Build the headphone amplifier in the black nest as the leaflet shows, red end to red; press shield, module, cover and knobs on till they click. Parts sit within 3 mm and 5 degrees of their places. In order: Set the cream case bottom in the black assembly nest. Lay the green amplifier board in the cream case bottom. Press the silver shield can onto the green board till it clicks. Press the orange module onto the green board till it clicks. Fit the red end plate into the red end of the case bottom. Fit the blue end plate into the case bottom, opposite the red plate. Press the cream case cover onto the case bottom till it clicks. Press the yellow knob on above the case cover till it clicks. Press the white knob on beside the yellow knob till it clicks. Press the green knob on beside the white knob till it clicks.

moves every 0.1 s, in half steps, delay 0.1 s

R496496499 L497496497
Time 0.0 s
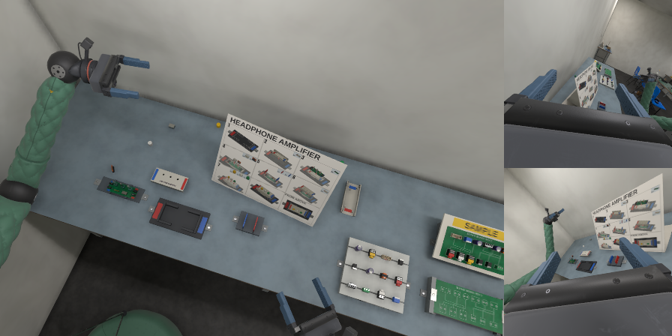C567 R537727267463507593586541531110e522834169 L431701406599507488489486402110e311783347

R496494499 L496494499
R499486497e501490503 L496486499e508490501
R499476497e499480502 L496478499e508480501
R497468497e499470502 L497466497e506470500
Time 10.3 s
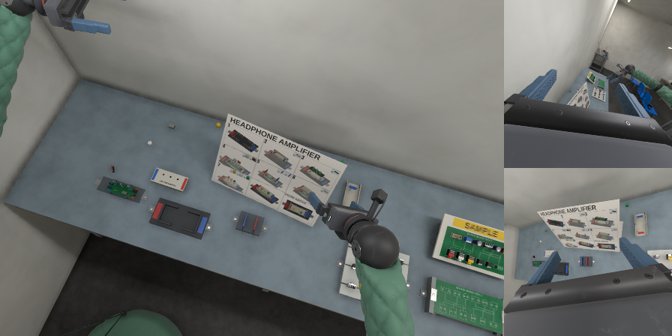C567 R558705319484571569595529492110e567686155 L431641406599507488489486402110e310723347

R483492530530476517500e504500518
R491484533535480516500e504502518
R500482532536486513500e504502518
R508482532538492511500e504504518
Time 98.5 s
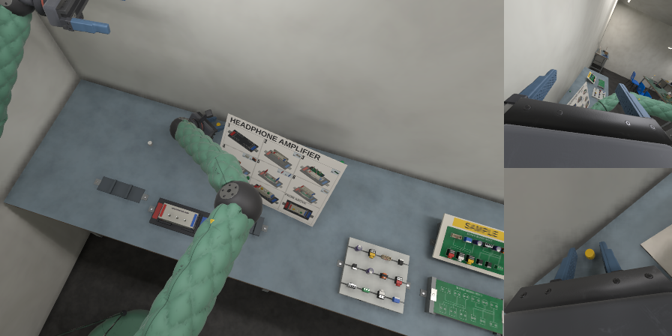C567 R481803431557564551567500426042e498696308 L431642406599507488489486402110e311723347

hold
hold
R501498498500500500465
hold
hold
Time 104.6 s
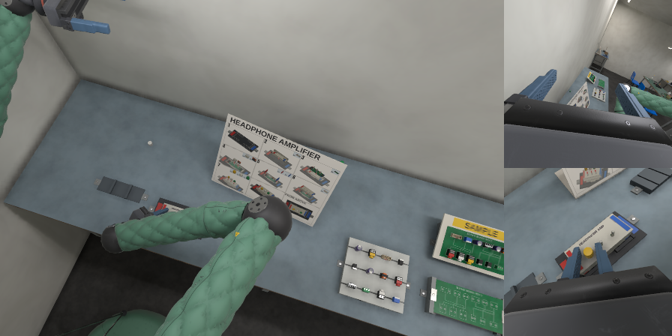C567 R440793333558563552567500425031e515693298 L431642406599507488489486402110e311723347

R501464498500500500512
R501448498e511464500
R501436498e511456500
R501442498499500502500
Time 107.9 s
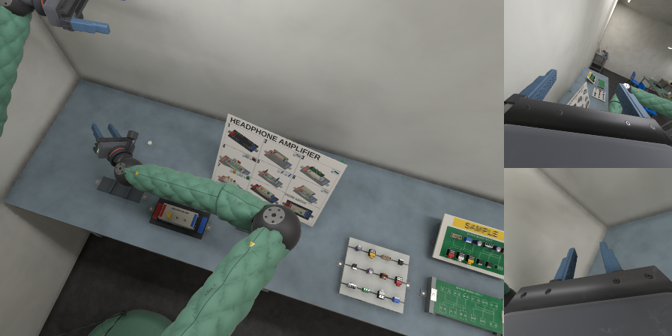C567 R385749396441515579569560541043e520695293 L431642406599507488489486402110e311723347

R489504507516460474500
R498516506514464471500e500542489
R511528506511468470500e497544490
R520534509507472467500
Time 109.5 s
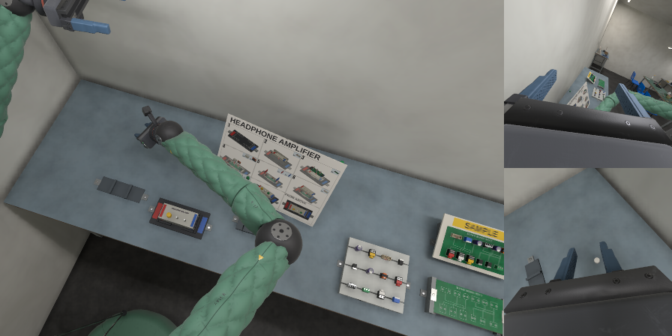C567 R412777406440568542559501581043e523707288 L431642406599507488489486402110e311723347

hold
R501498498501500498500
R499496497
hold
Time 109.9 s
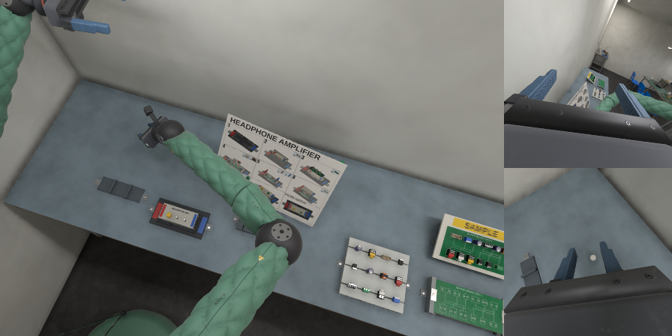C567 R414778407442569542558500581043e523708287 L431642406599507488489486402110e311723347

hold
R499508497
R499526497
R499548496
R499566497
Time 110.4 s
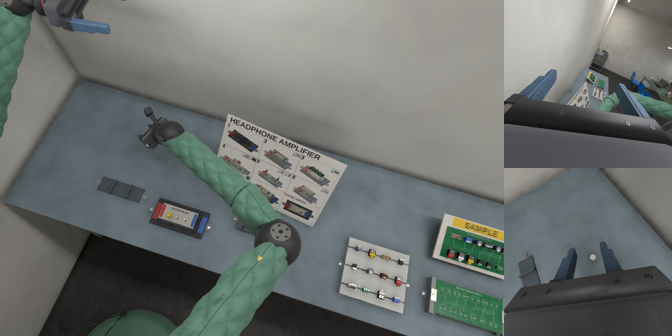C567 R413781407442569542558500581043e522709287 L431642406599507488489486402110e311723347

R496572499
R496570501500502500500
R490558503
R488542504
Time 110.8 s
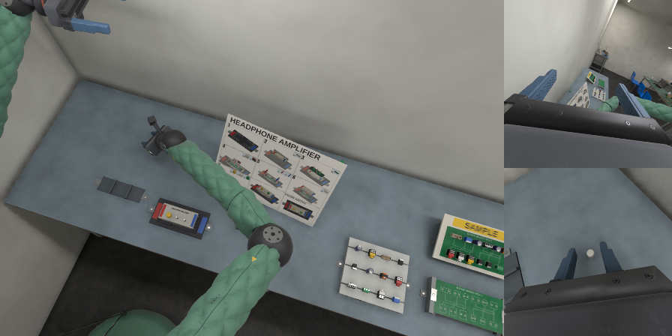C567 R413796407442569542559500581043e518718287 L431642406599507488489486402110e311723347

R490526505
R494514500
R499506497
hold
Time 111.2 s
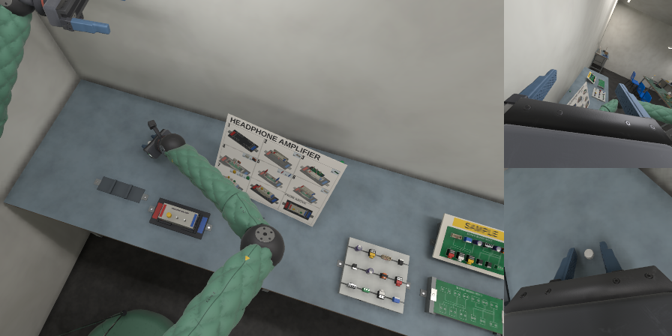C567 R411803408442569542559500581043e514723288 L431642406599507488489486402110e311723347

hold
R501496498500500500464
hold
R499496497
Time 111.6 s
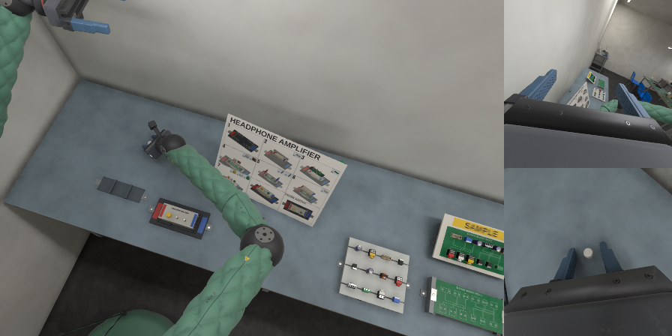C567 R411804408442569542559500581043e514723288 L431642406599507488489486402110e311723347

hold
hold
hold
R499492497
R499478497
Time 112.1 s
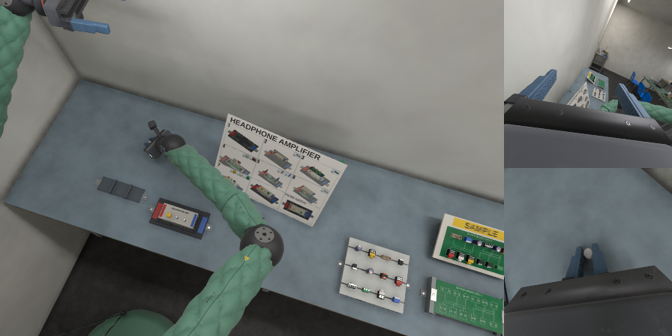C567 R411804408442569542559500581016e514723288 L431642406599507488489486402110e311723347

R501460496
R501436496e502474511
R501418492e511460510
R509408475e526456498
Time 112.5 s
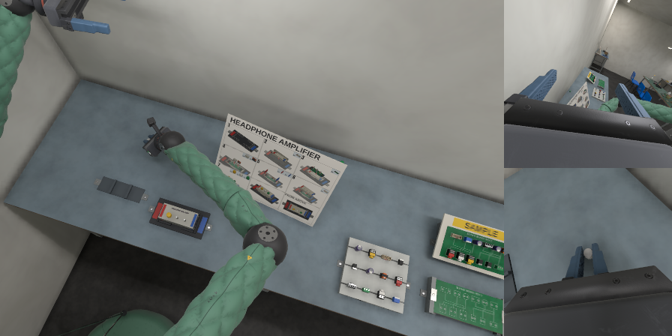C567 R411797408442569542559500581016e516718288 L431642406599507488489486402110e311723347

R519418452
R530446426
R539476406
R543494396
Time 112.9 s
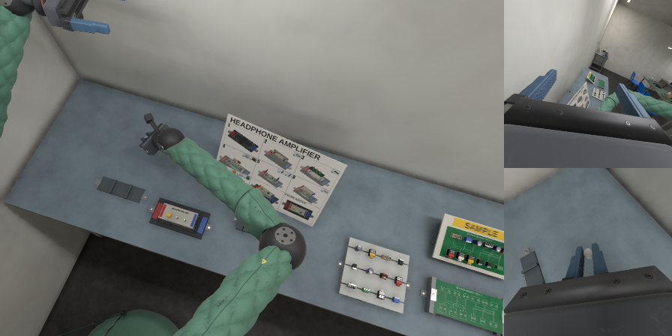C567 R415781399442569543559500581016e527708283 L431642406599507488489486402110e311723347

R543500396
R540502397e552500436
R541500396e550494435
R540498397
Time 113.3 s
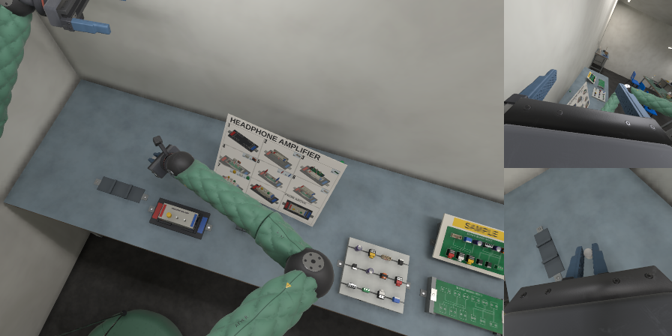C567 R424780378442569543559500581016e542706268 L431642406599507488489486402110e311723347

R540498397
R539500399
R540500397e542492423
R539498399e536488426
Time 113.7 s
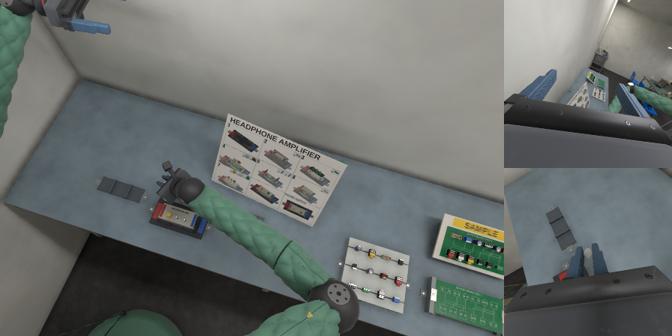C567 R434780356442569543559500581016e554705249 L431642406599507488489486402110e311723347

R538502403e535486425
R533514412e527490435
R526524426
R513530456
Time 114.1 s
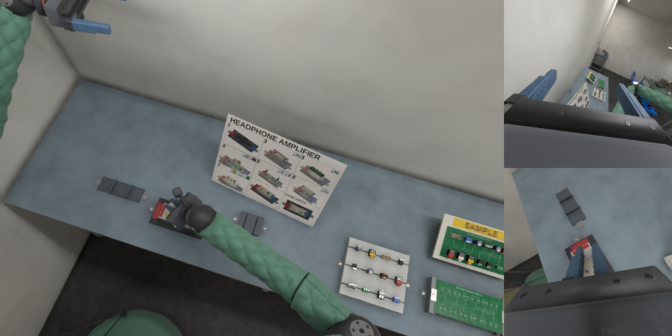C567 R443781336442569543559500581016e562702231 L431641405599507488489486402110e311723347

R503530484
R497520497
hold
R497498497
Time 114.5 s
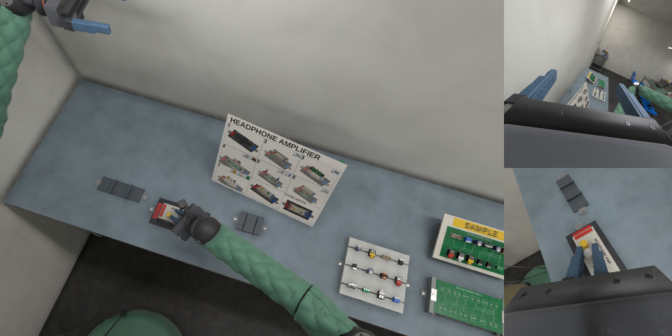C567 R445787330442569542559500581016e563704226 L431642406599507488489486402110e311723347

hold
hold
hold
hold
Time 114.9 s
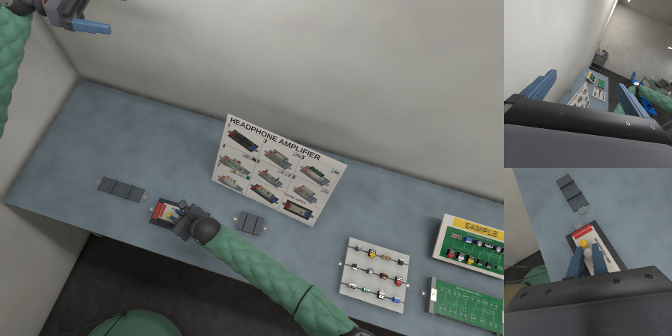C567 R445787330442569542559500581016e563704226 L431642405599507488489486402110e311723347

hold
R494498498
R494498500
hold
R496498499
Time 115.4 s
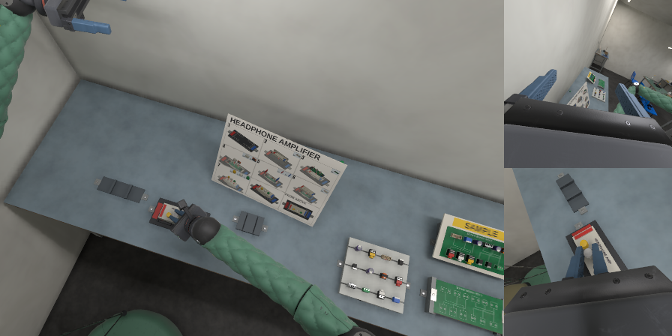C567 R444788330442569542559500581016e563704226 L431642406599507488489486402110e311723347

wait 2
R497500497
R497504497
R497508497
R497510497
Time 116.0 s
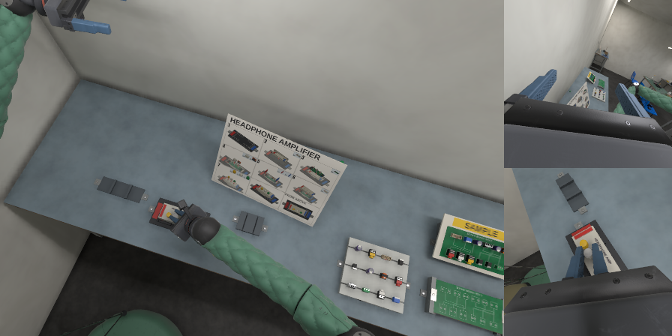C567 R444788330442569542559500581016e563705226 L431642406599507488489486402110e311723347

R497510497
R498508499
R498508499
R496508499
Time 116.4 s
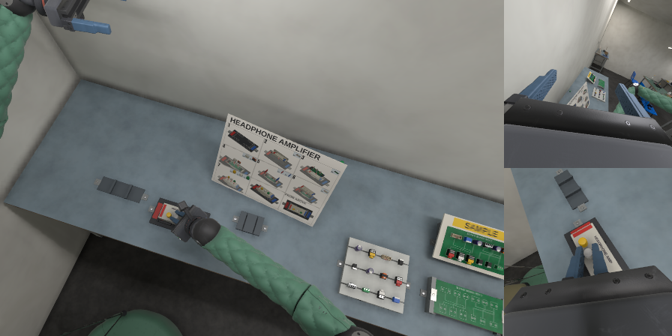C567 R445791330442569542559500581016e562706227 L431642406599507488489486402110e311723347

R496508499
R496508499
R497510497
R497514497
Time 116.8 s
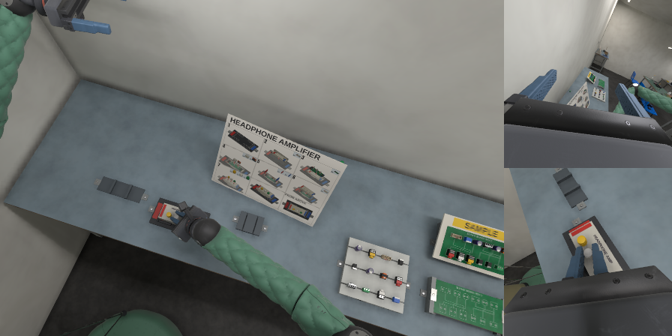C567 R444793330442569542559500581016e562707227 L431642406599507488489486402110e311723347

R497516497
hold
R496514499
hold
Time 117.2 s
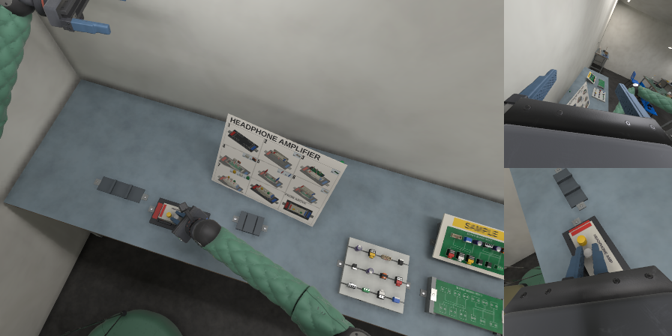C567 R444793330441568543559500581016e562708227 L431641405599507488489486402110e311723347

hold
R496510499
R495506496
R495502496500500500500
R495498496500500500510
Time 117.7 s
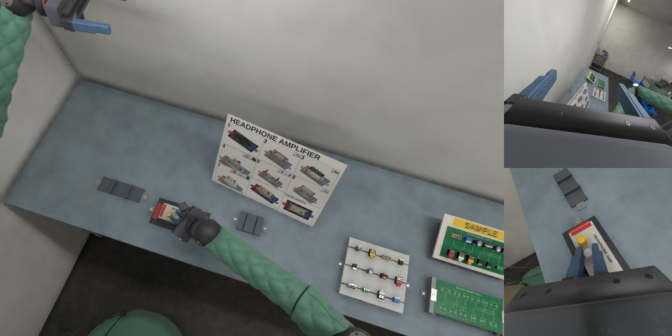C567 R444793330441569543559500581016e562708227 L431642406599507488489486402110e311723347

Re497494516
hold
hold
R497494497
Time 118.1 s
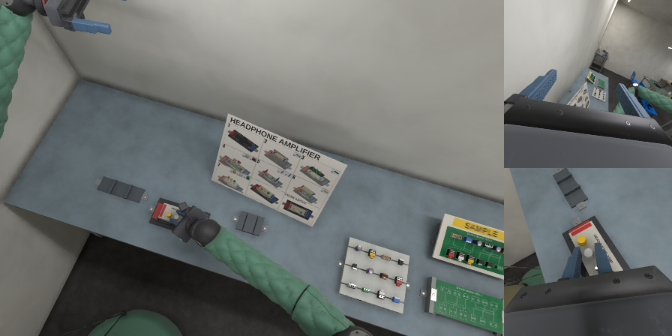C567 R444793330441569543559500581026e562707227 L431642406599507488489486402110e311723347

R497482497
R499466497
R510446495
R527436488502502501500
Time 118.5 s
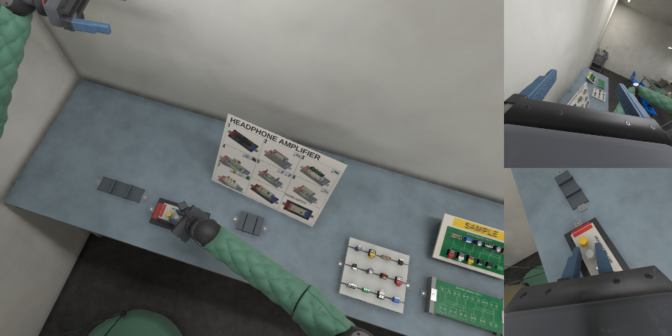C567 R445790330441569543559500581026e562706226 L431642406599507488489486402110e311723347

R561454477502504501500e522452455
R592480467500504500500
R604494464500504500500
R607498465500506500500
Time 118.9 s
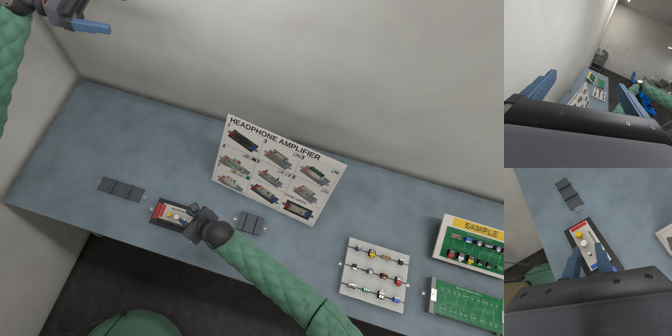C567 R457781326442568544561500579026e568696214 L431641405599507488489486402110e311723347

R604500464500506500500
R604498464500506500500
R606498465500506500500
R603496466500504500500
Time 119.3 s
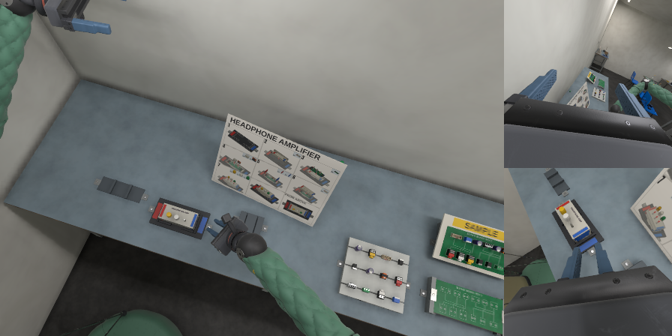C567 R481781318444568547564500576026e571689194 L431642406599507488489486402110e311723347

R606498463500504500500
R606496463500506500500
R606498463500506500500
R606498465500506500500
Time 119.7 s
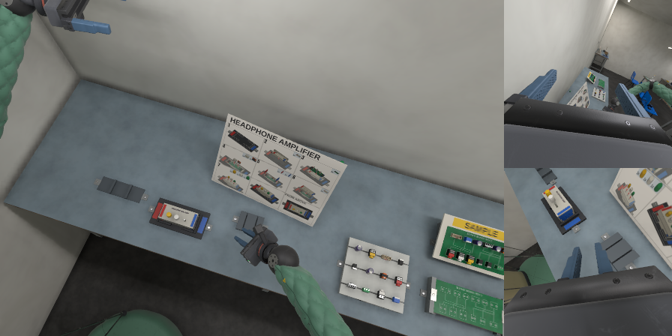C567 R504781311446568549567500574026e571684178 L431642406599507488489486402110e311723347

R605496467500506500500
R606496465500506500500
R606498463501506498500
R603496466501504498500
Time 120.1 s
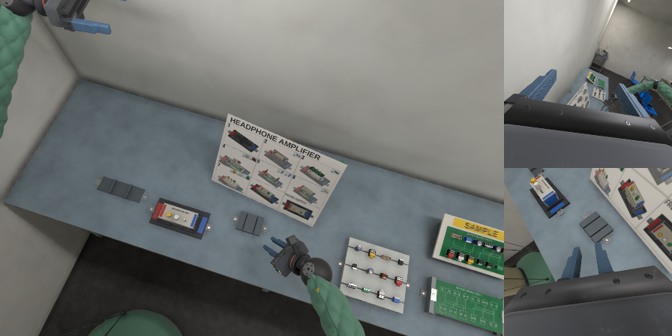C567 R528781303448568552571501571026e570678166 L431642406599507488489486402110e311723347

R608496464500504500500
R606496465500506500500
R609496468500508500500
R606498476500506500500
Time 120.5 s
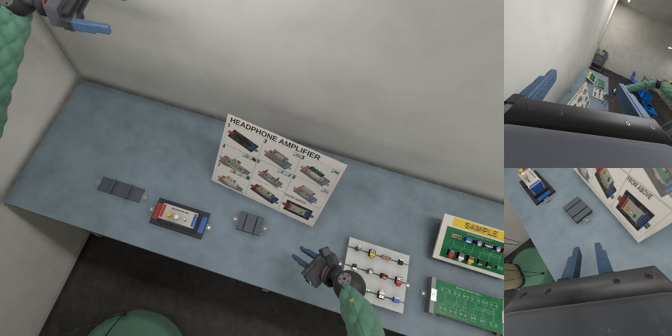C567 R552781296450568554573500568026e569674159 L431642406599507488489486402110e311723347

R610498494500508500500
R605496520503510499500
R597496549503512499500
R581496573500512500500e515538579
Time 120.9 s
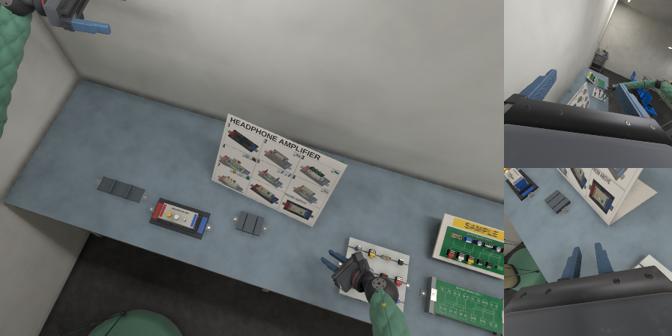C567 R575781295453567557577500564026e569675161 L431642406599507488489486402110e311723347

R564498590500512500500
R565492612501514498500
R554492612501512498500
R548496604500512500500
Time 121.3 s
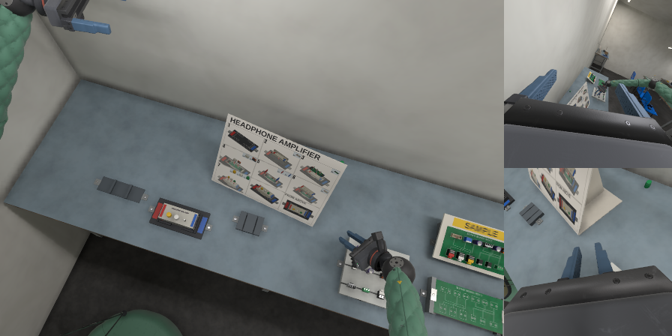C567 R591781313457566561582500557026e571682176 L431642406599507488489486402110e311723347

R547494603500512500500
R547496603501512498500
R547496603501514498500
R547498603501514498500e479542633
